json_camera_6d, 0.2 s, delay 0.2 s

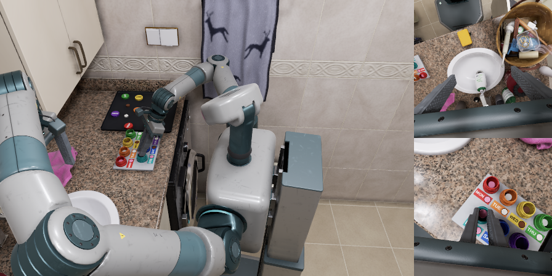R -275 55 1402, -42 79 45, -42 -61 67, 19. L -371 103 812, 1 74 67, -22 66 -72, 128. Base. Camera 1918, -1 -74 -67
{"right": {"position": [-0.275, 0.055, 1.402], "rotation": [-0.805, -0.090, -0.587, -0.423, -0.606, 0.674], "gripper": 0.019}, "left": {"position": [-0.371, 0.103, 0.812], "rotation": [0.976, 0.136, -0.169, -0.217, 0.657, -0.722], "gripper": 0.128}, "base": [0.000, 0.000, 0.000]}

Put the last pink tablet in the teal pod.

{"right": {"position": [-0.274, 0.058, 1.405], "rotation": [-0.805, -0.090, -0.587, -0.423, -0.606, 0.674], "gripper": 0.029}, "left": {"position": [-0.371, 0.103, 0.812], "rotation": [0.976, 0.137, -0.169, -0.217, 0.657, -0.722], "gripper": 0.128}, "base": [0.000, 0.000, 0.000]}
